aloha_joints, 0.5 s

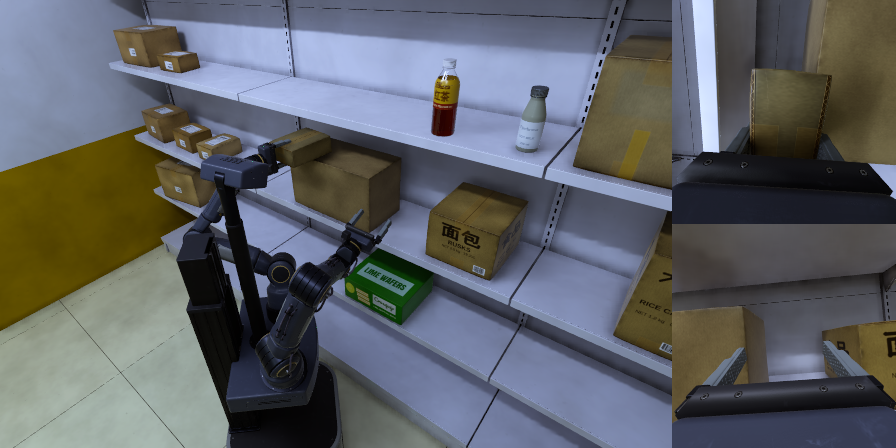R joints -28 25 26 118 2 -59 153, 419 157 1099, 66 65 38, 70 -71 0, 110. L joints 0 -63 5 101 131 -53 -74, 129 446 1253, 80 59 1, 0 0 -100, 71. Torso joints 317. Camera 230 -1009 1880, 4 83 -56, 100 -8 -5
[-0.001, -1.100, 0.091, 1.760, 2.278, -0.918, -1.300, 0.64, -0.486, 0.444, 0.459, 2.066, 0.041, -1.038, 2.676, 1.00, 0.317]

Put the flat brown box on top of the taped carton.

[0.223, -0.957, 0.161, 1.862, 2.184, -0.715, -1.012, 0.55, -0.486, 0.443, 0.459, 2.065, 0.041, -1.036, 2.677, 1.00, 0.317]
